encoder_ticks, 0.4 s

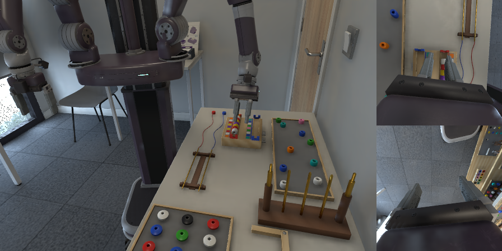R joints 17 4 32 122 0 23 -17, 316 -266 204, 0 0 -100, 0 100 0, 94. L joints 71 19 58 93 72 34 19, 268 426 99, 49 -19 -85, -35 -94 1, 30. Torso joints 772. Base. Camera 1039 290 519, -87 -6 -49, -3 100 -8
2240,2089,2411,3433,2048,2308,1856,94,2853,2264,2703,3108,2870,2433,2269,30,772,0,0,2048

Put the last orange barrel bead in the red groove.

2241,2089,2411,3432,2049,2309,1854,94,2724,2379,2444,3149,2528,2332,2641,30,772,0,0,2048
